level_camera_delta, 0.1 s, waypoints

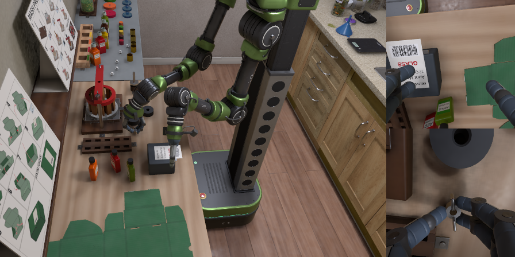R -175 1143 1149, 1 100 -1, 93 0 38, 9, tips 0 -13 145, 12 15 147, -12 12 146. L 10 993 883, 0 100 0, -2 0 -100, 90, tips 0 54 146, 12 -53 147, -12 -52 146. Base. Camera 1170, 6 69 72, 100 -9 0

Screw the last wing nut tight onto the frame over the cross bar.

R500497500500500500491t500508498i500494498m500495499 L500500500499500500501t500500500i500500500m500499500
